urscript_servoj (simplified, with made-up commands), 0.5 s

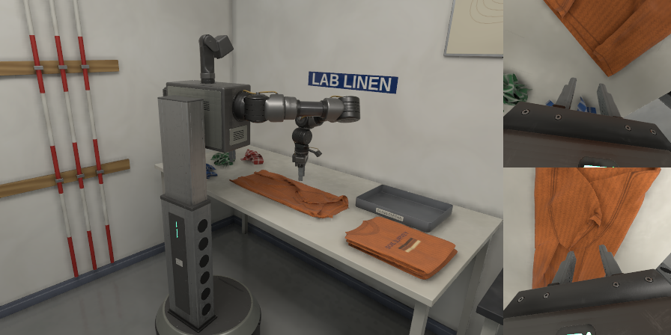R joints 91 51 -115 135 -71 -22 60, 370 -314 141, 9 1 -100, -93 -35 -9, 45. L joints 88 26 -113 123 -70 -19 -61, 414 177 124, 9 -2 -100, -91 -41 -7, 40. Torso joints 824. Base. Camera -1065 -1109 736, 75 58 -32, 61 -79 1
right: servoj([1.5863, 0.8905, -2.0075, 2.3590, -1.2347, -0.3807, 1.0546])
right: rq_move(152)
left: servoj([1.5422, 0.4528, -1.9643, 2.1530, -1.2291, -0.3324, -1.0613])
left: rq_move(163)
set_torso([0.824])
set_base([0.000, 0.000, 0.0000])

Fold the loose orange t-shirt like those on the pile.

right: servoj([1.6141, 0.4867, -2.0725, 2.4173, -1.2229, -0.4809, 1.2155])
right: rq_move(162)
left: servoj([1.5502, 0.4471, -1.9223, 1.9964, -1.1995, -0.3198, -0.9554])
set_base([0.000, 0.000, -0.0003])
